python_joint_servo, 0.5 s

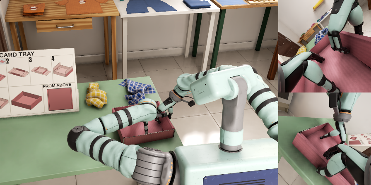R joints 132 20 -134 67 -153 -48 -75, 570 77 22, 0 0 -100, -12 99 0, 28, tips 13 20 105, 18 61 105, 3 61 105. L joints 72 64 -54 122 74 -103 116, 551 178 14, 4 -7 -100, -98 -19 -2, 81, tips 13 11 103, 18 -88 105, 4 -90 105. Torso joints 125. Base. Camera -542 397 972, 81 -15 -57, -16 -99 3
right.servo_j([2.295, 0.354, -2.347, 1.172, -2.671, -0.842, -1.311])
right.gripper.move(0.028)
right.move_thumb(0.013, 0.020, 0.105)
right.move_index(0.018, 0.061, 0.105)
right.move_middle(0.003, 0.061, 0.105)
left.servo_j([1.248, 1.110, -0.941, 2.132, 1.300, -1.796, 2.030])
left.gripper.move(0.081)
left.move_thumb(0.013, 0.011, 0.103)
left.move_index(0.018, -0.088, 0.105)
left.move_middle(0.004, -0.090, 0.105)
torso.move(0.125)
base.move(0.000, 0.000, 0.000)

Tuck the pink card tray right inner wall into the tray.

right.servo_j([2.294, 0.351, -2.349, 1.165, -2.671, -0.847, -1.306])
right.gripper.move(0.002)
right.move_thumb(0.017, 0.056, 0.088)
right.move_index(0.017, 0.037, 0.097)
right.move_middle(0.003, 0.048, 0.101)
left.servo_j([1.240, 1.106, -0.943, 2.108, 1.326, -1.776, 2.011])
left.gripper.move(0.072)
left.move_thumb(0.013, 0.010, 0.104)
left.move_index(0.018, -0.089, 0.104)
left.move_middle(0.002, -0.078, 0.108)
